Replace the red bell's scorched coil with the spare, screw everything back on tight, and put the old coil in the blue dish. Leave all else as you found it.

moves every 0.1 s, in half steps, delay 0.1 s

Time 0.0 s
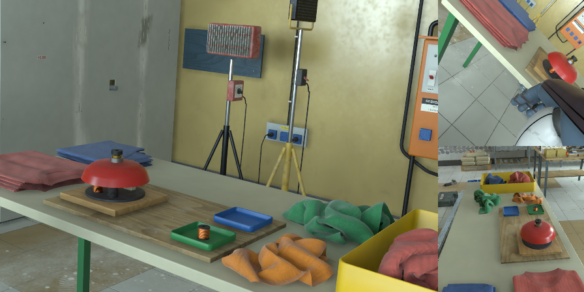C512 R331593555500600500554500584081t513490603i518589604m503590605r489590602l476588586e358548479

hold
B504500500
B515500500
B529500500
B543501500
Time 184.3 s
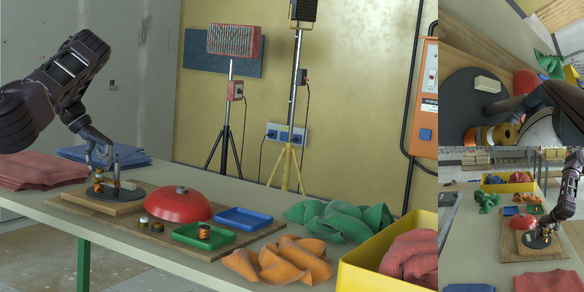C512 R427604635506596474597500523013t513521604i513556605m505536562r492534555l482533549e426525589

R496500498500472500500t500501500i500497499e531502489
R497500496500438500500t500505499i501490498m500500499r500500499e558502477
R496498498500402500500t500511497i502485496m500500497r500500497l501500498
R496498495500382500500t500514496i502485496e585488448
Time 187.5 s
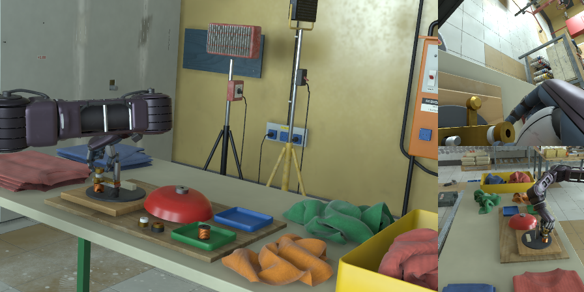C512 R427604635497597526401501485012t514522604i513557606m505537552r491536547l482535542e466553567

R494498499501598498500
R493498501502592501500t500498500i500502500e499416477
R492498502501576503500
R493496501501558503500i500501500m500499503r500499502l500500501
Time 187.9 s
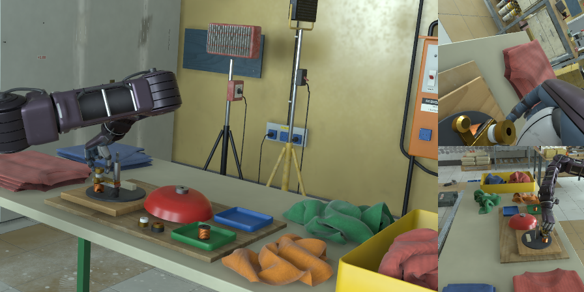C512 R427604635515596522416501554018t513518604i513561606m505537552r491536547l482535542e468536560

R495498502502546501500m500499506r500498505l500498504
R496498500500540500500t500499500m500499508r500500504l500499503e450428521
R495500497497540501500t499499500i500500499m500500505r500499503l501498505e476472510
R496500500497550501500m500500504r500500502e514526499
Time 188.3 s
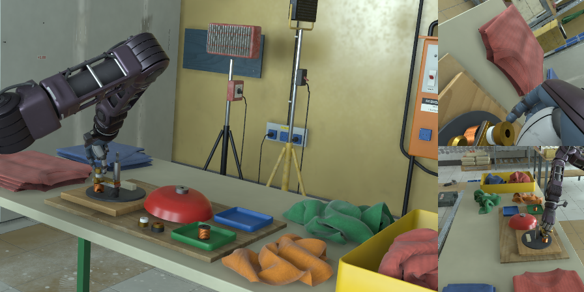C512 R426604635520596517433501574018t513518604i513562606m505536559r491535551l481534546e460524563

R498500504500574500500l501499503
R501498507503598499500m500500502r500500502
R496496507505610498500l500500501
R494496506503612499500r500500502l500500501e443498564
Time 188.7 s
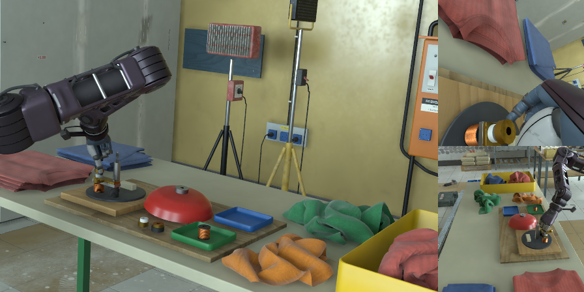C512 R427604635526597503483501599019t513518604i513561605m505536562r492534553l482532549e462530565

R497498505503610499500e426488569
R500500504501610498500e411476568
R499500502498610499500r500500501e391462564
R499498502500610500500e393474556
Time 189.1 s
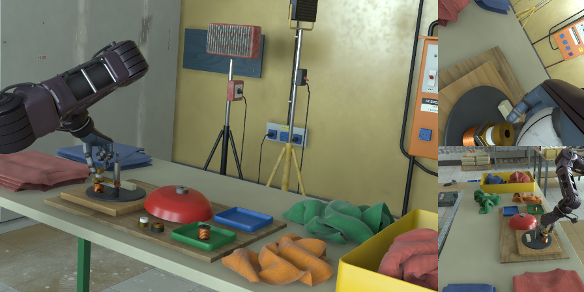C512 R427604635521597485558500582019t513518604i513561605m505536562r492534555l482532550e448528579

R501498503501610498500e399490548
R502498501501596498500e409496537
R499498502500558500500e438496521
R497498501500520500500
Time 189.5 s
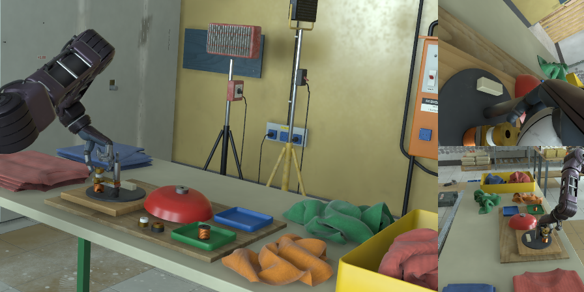C512 R427604636506597475598499521019t513518604i513561605m505536562r492534555l482532550e425525589

hold
hold
R499498497500496500500t500504500i500497500
hold
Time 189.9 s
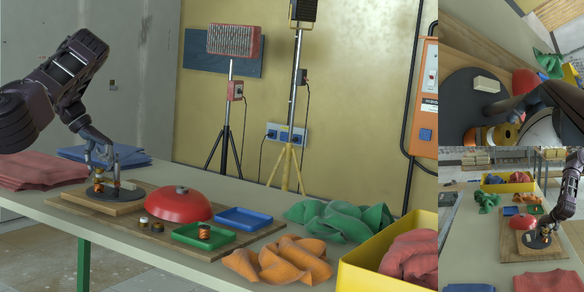C512 R427604636506597475598499520019t513518604i513561605m505536562r492534555l482532550e425525590

R498498499500494500500t500504500e511500497
R498500499500490500500t500504500i500497500e515504497
R498500499500484500500e519502494
R498500499500472500500t500498500i500497500e528502490
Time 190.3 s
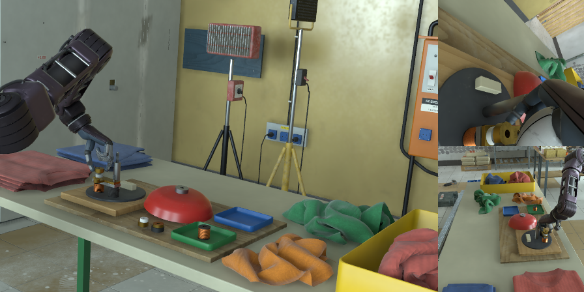C512 R427604635507597475597500526013t513522604i513558605m505536562r492534555l482532550e426525589

R497500496500438500500t500499500i500501500e554500477
R496500495500402500500t500506499i500496500
R496498495500384500500t500513497i501491498m500500498r500500497l500501498e585490448
R494498494499378502500t501516496i502487496m500500497l501500498e611520437
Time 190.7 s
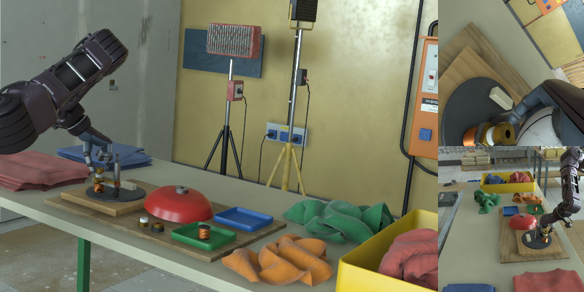C512 R426604635521596483563500578011t514523604i513556605m505536562r492534555l482533549e440523582

R497500494499378502500e617536427
R498500495502380501500t500514496i502486496m500500497r500500498l501501498
R498498495500380500500m500500497r500500498l501500498
R498500495498386499500r500500498e536484447
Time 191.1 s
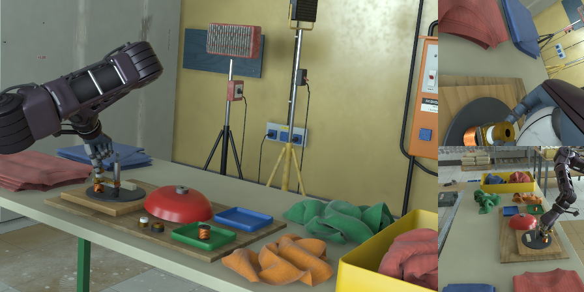C512 R426604635526596502492500600009t514524604i513556605m506536558r492534552l483533547e457528570

R499500497500414500500m500500497r500500498l500500498
R498498499501444503500
R498498499499462502500t500511497i501488497m500500497r500500498l500500498
R498498499500468500500t500506498i501493498r500501498l500501498e476470507
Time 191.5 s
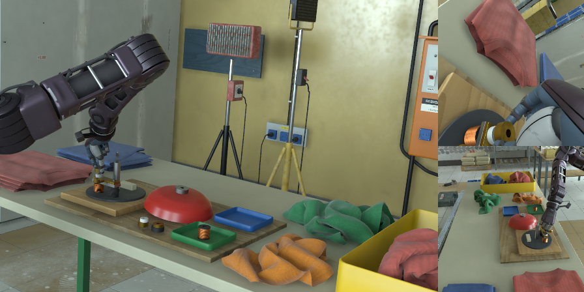C512 R426604635520597516438500578009t513525604i513556605m506536555r492534550l482533545e459522564

R500498500501470498500t500505499i501494499m500501499l500501499
R500500500501468498500
R498500499500466500500i501495499r500501500
R501500498500454500500m500500501
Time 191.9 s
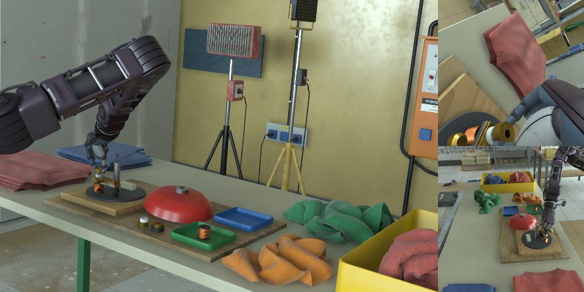C512 R426604635517596520424500565011t514523604i513556605m506537554r492535548l482534544e462525562

R501500498498436499500
R501500498500422500500
R503500499500408500500t499507498i501492498
R503500499501390498500t499508498i501490498m500501499l500501500e472554553
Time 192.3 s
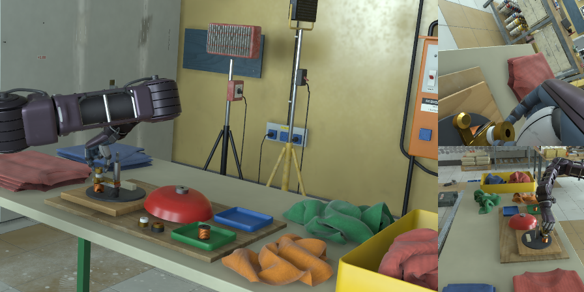C512 R427604635504597525401500515010t514524604i513557605m506537555r492536548l482534544e469549562

R500500500500410500500t499509498i502488497r499501499
R498498499500454500500t499510497i502487496l500501499
Rt499513496i502487496m500500499
R498500499501498498500t500512497i502489497r500500499
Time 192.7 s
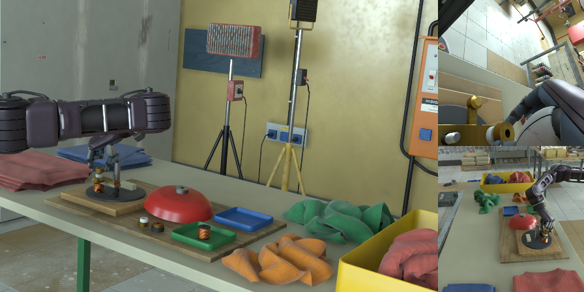C512 R427604635493597525403499475010t513524604i513556605m506538554r491536548l482535543e465553569

Rt499507498i501493498
Rt500505499i501495499
Rm500500501r500500501l500499501
R496498498501504498500t500503499i501497499
R496498498501510498500t500500499i500499500m500500499r500500499l500501500
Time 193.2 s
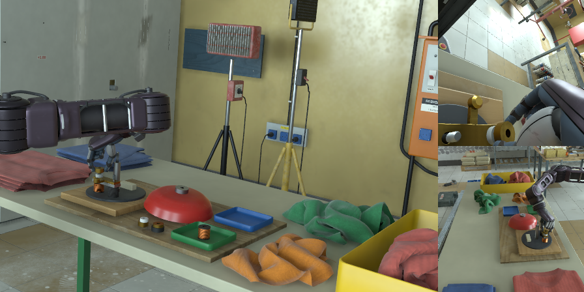C512 R427604635493597525403500474011t513524604i513557605m506538553r491536547l482535543e465553569

R496500498501538498500t500498500i500502500m500500499r500500499l500501499
R496500500501574498500t500496500i500504500e529472454
R496498500500594500500
R493498501502596501500e509426466
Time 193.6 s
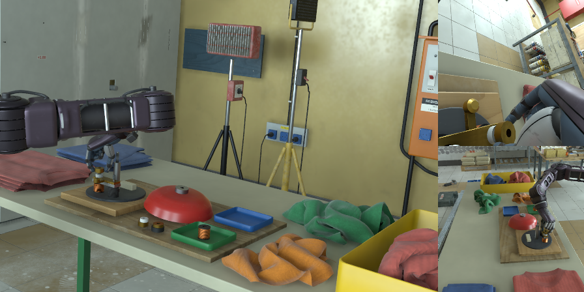C512 R427604635504597526401502510015t513521604i513560605m506538553r491536547l481536543e469548561

R493498501502588501500
R493496501502566501500t500498500m500499504r500498502l500500501
R495496502501550503500m500500505r500498505l500499502
R495498502499544502500m500500506r500499504l501498504
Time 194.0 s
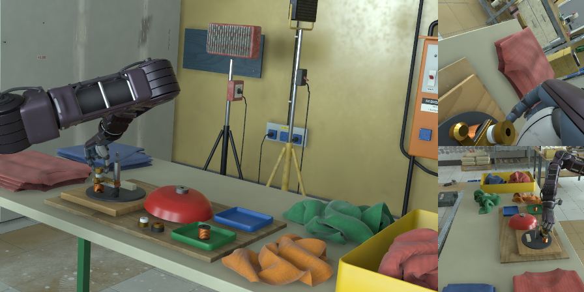C512 R427604635516596521419501558018t513519604i513561605m506537553r491536547l481536543e467534560

R496500500500542500500i499500500m500500505r500500503l501498505e461444518
R494500499500542500500m500499504r500500502
R497500501500564500500m500499503l500500502e524546502
R500498504500590500500m500500502r500500502l500500501
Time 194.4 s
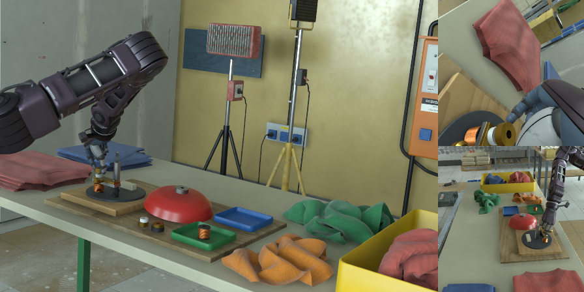C512 R426604635522596515439501579019t513518604i513561605m506537560r492534552l482533548e460524563

R500496509503606499500l500500501
R493498508503610499500r500500502l501499502e451506562
R494498506503612499500l500500501e432488568
R498498504501612498500l501500501e417482569
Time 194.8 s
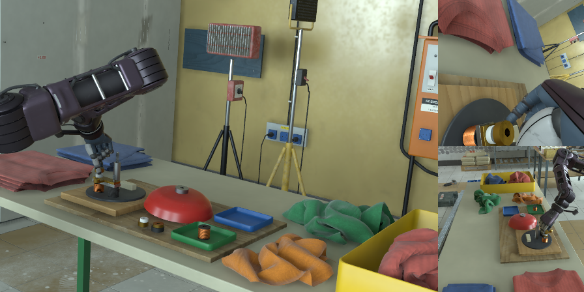C512 R426604635526597496514500599019t513518604i512561605m506537562r492534554l482533550e454530574

R501500503500610500500r500500501e399468566
R501500503500612500500e389466558
R501496503501612498500e396482550
R500498500499606497500e399494543
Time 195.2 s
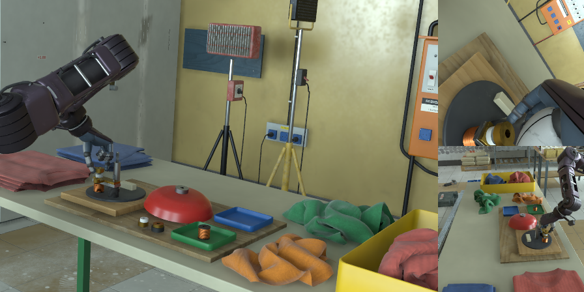C512 R427604635517597481574500567019t513518604i512561605m506537562r492534555l482533550e439525583

R500498500500574500500e426496528
R497498501500532500500
R498498499500506500500
hold
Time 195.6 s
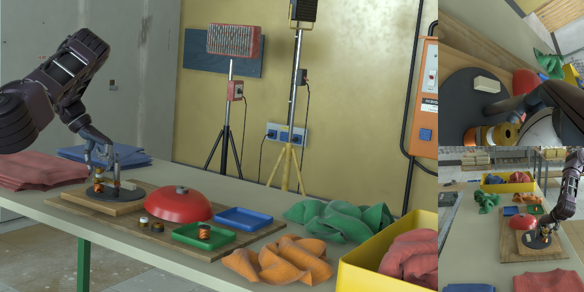C512 R426604636506597475598500520019t513518604i512561605m506537562r492534555l482533550e425524589

Rt500503500i500497500
R498500499500498500500t500504500i500495500
R498500499500496500500t500504500
R498498499500492500500t500504500i500495500
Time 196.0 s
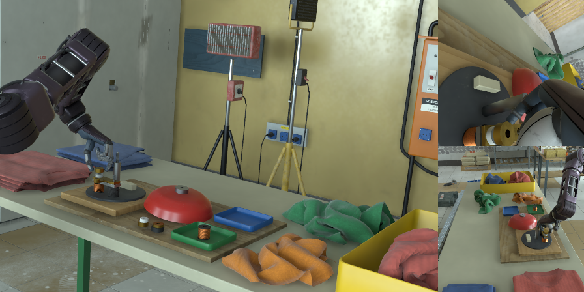C512 R427604635506597474598500521016t513520604i512559605m506537562r492534555l482533550e425524589

R498498499500484500500t500504500i501495500e517498493
R497500496500450500500i501500500e551502482
R496500498500408500500t500503499i501495499e575494466
R495498497500384500500t500509498i501489497m500500498r500500498l500500498
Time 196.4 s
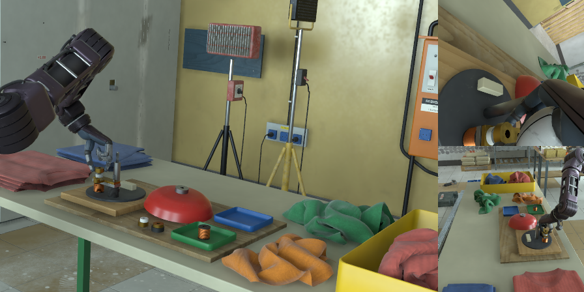C512 R427604635512596476589500545012t513522605i513557606m506537562r492534555l482533550e434524586

R494498494500376500500t500514496i502484495m500500497e599500439
R495498493500374500500t500515495r500500498e615524430
R498498495499374502500t500515496i502484495m500500497r500500498l501500498e604524424
R499498493500376500500r500500498
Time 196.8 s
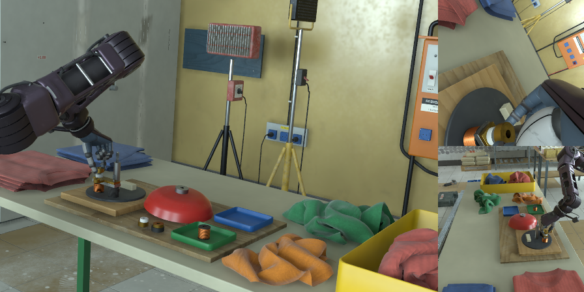C512 R426604635525596491533500594010t513523604i513555605m506537560r492534553l482533548e449525576

R499498493500378500500m500500497r500500498l500500498e550492436
R500498496500404500500i503484495r500500498l500500498
R499498497501442503500
R499500497499464502500m500500498r500500498l500500498e479468500
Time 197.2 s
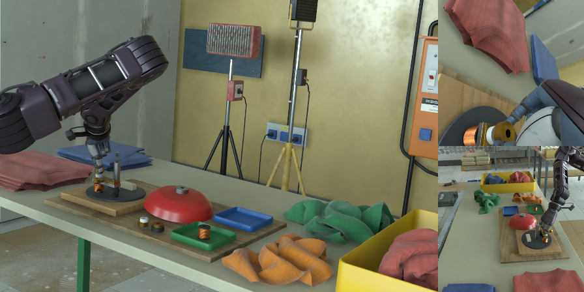C512 R426604635524596512454501589010t514524604i512556605m506537557r492534551l482533546e460524564

R497500496499470502500
R496500498500472500500m500500498r500501498l500501498e463462514
R499498502501474498500
R500498500501472498500t502514496m500501498r500501498
